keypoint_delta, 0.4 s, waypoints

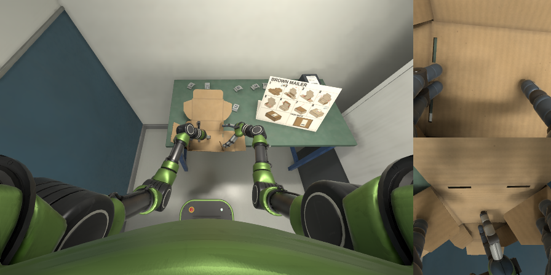R 119 857 473, -72 69 2, 3 5 -100, 126, tips 0 -76 145, 12 74 147, -12 73 147. L -47 891 472, -3 95 32, 100 4 -3, 93, tips 0 56 146, 12 -54 147, -12 -55 147. Base. Head 0 62. Camera 913, 0 88 47, 100 0 0

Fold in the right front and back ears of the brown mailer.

R538503499499501494499500503t500501500i500499501m500501500 L498514499498500498507503499t500502500i500500500m500509501 B500500500
